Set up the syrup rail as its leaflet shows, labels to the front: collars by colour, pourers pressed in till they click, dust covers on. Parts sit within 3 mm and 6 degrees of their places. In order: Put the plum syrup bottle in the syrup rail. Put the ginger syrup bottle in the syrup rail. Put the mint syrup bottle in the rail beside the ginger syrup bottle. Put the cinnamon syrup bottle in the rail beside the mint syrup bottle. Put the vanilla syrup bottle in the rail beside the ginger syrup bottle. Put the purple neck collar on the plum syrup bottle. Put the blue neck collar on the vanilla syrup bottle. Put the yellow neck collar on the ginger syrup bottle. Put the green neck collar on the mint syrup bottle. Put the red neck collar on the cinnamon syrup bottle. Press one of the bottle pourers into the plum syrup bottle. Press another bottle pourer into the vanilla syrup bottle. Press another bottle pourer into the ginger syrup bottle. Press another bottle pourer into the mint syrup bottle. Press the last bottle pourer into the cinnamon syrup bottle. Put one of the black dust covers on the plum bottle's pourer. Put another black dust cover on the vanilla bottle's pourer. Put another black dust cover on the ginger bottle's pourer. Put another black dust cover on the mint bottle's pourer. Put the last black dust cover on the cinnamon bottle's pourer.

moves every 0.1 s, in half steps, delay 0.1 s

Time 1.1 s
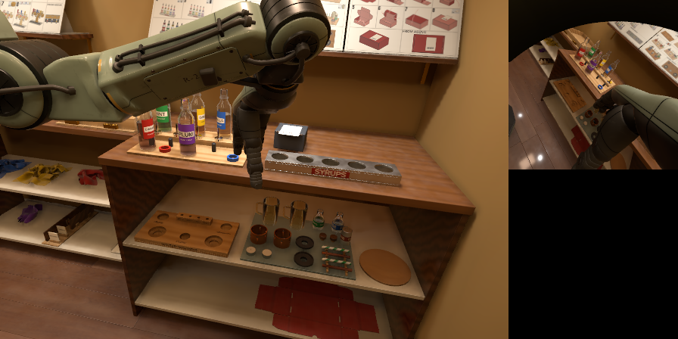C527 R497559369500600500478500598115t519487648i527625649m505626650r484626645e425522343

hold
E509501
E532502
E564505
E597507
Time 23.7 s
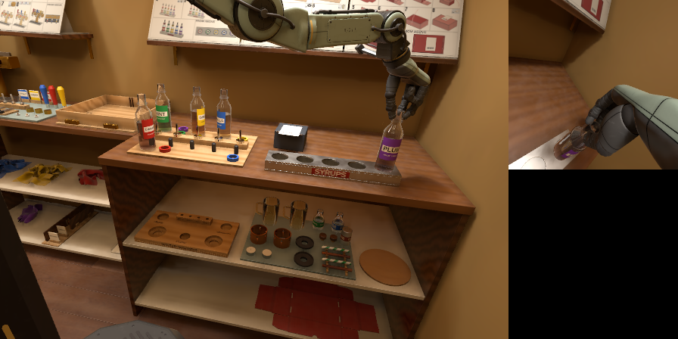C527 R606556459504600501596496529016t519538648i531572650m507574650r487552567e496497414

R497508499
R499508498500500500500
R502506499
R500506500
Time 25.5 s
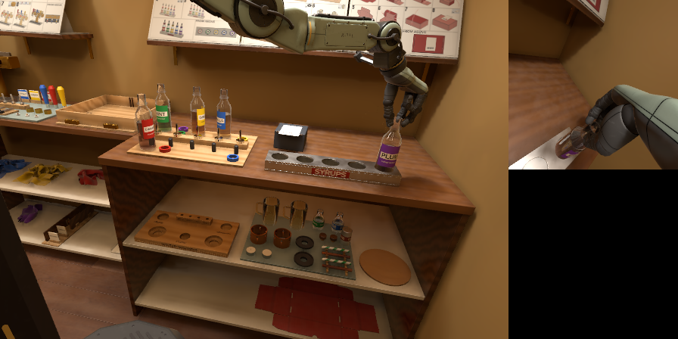C527 R607561459504600501596495528020t519535649i531573650m507576650r487552567e497496415

Ri500501500m500501500
Rt500496500i500505500m500505500r500500501
Rt501496500i500508500m500505500r500498505
Ri500506500m501504500r500498506
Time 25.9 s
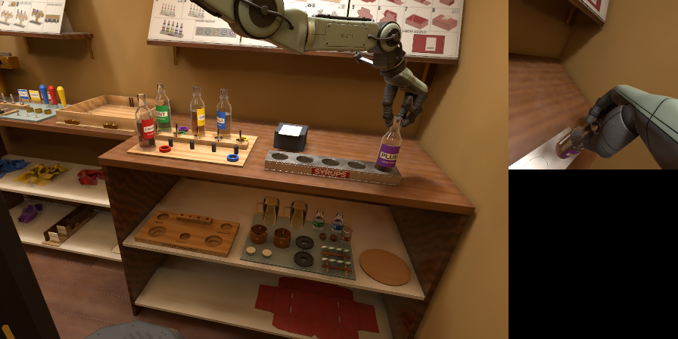C527 R606562459504600501596495528028t519532648i531578650m507580650r487552569e496496415

Rt501500500m501500500r500499506
Rr500499506
Ri500499500r500499506
Rr500498505
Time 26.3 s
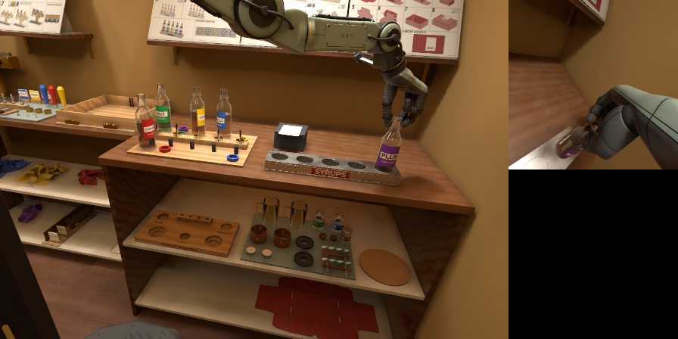C527 R606562459504600501596495528030t520532648i531581650m508580650r487550576e496496415

hold
hold
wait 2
R500502500
hold
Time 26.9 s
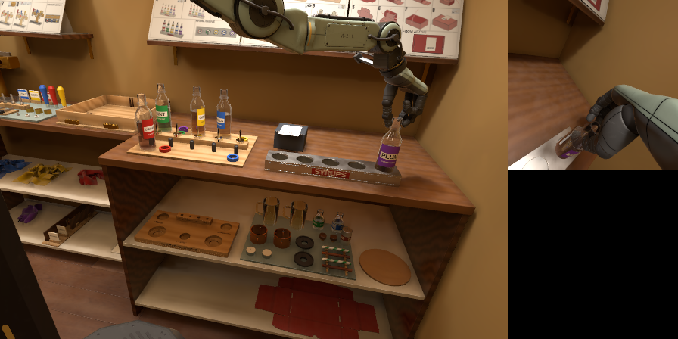C527 R607562459504600501596495528029t520532648i531580650m508580650r487548580e497496415

hold
hold
R499486498t500496500i500504500m500504500
R499470498t500495500i500505500m500505500
R497456502
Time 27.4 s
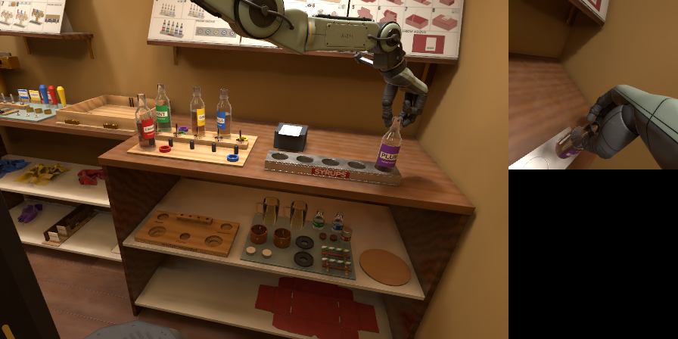C527 R607560458505600501596495528033t520530648i531582650m508582650r487548580e496497414

R491448505500498500500
R473448513498490501500
R455454522499484503500
R437466530501480502500
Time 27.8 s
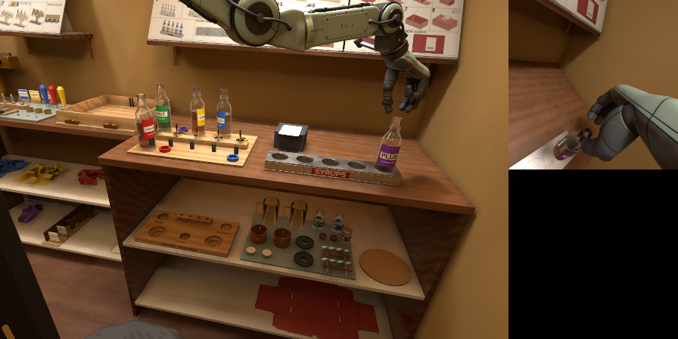C527 R603549460505600501594495532039t519527648i531585650m508585650r487548580e492503414

R420484538500474500500
R410498544498470501500
R407502547499468503500
R407504547499468503500
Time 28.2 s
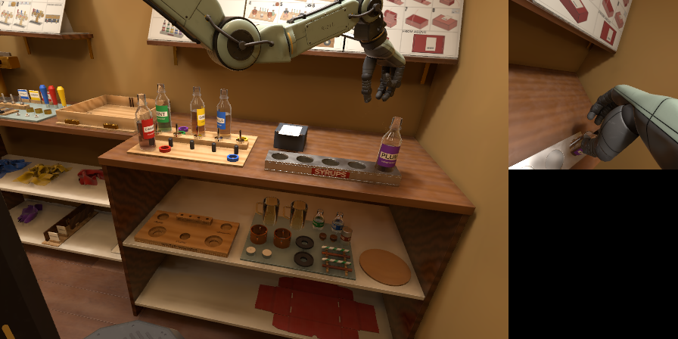C527 R585545469505600502586495551039t520527648i531585650m508585650r487548580e482515415

R408504545499470503500
R408504545499470503500
R406502546501468502500
R406502546501468502500
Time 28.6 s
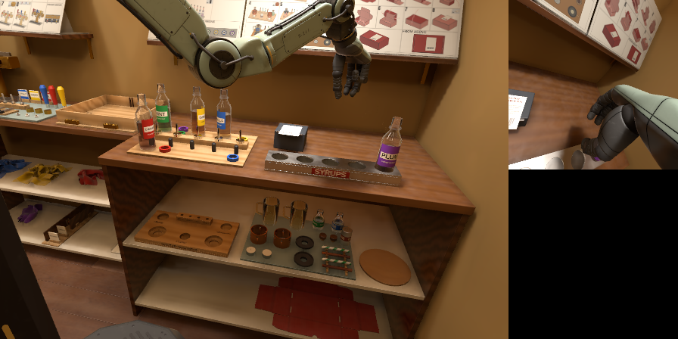C527 R564546479505600503572495569039t520527648i531585650m508585650r487548580e472524415

R407504547500468504500
R409504546500468504500
R408504545499468503500
R406504546499470503500
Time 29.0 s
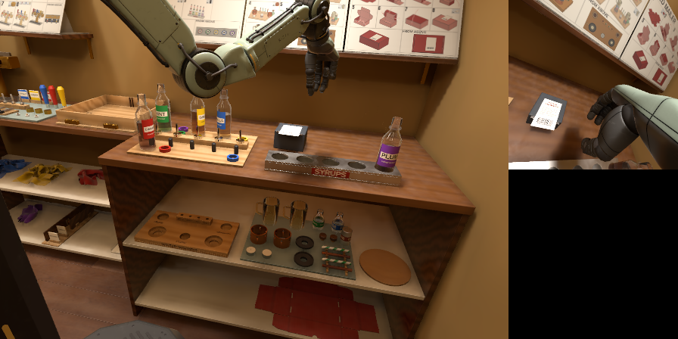C527 R543546489503600504553495584039t520527648i531585650m508585650r487548580e464529417

R407502547501470502500
R409502546501468502500
R408502545499468503500
R408504545499468503500
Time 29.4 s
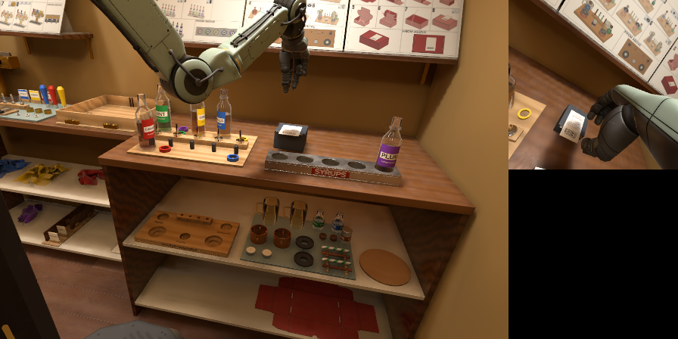C527 R523546499502600504532495595039t520527648i531585650m508585650r487548580e457532420

R407502547501468502500
R407502547501470502500
R408502545499470503500
R408502545498470501500
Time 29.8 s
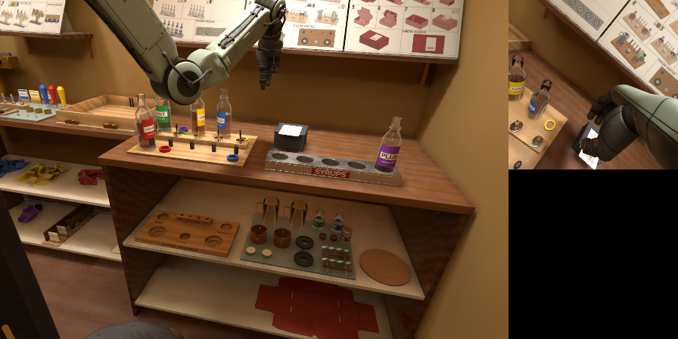C527 R502547509501600504509495599039t520527648i531585650m508585650r487548580e451533423

R409502546500470500500
R408502545501468502500
R408502545501468502500
R409502546501470502500
